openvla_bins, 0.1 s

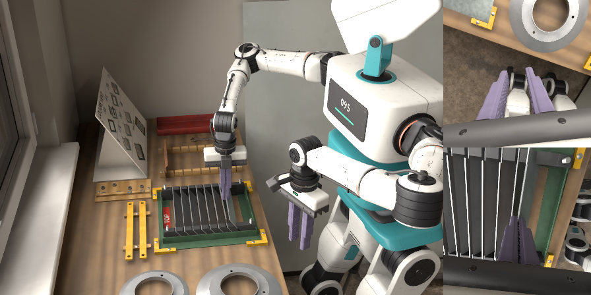R 13 151 1787, 2 88 48, 100 -6 7, 1. L 192 228 1387, 1 85 52, -57 -43 70, 31. Base. Camera 1135, -1 -85 -52

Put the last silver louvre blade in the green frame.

129 129 130 128 128 128 0 128 128 128 128 128 128 61 128 128 128
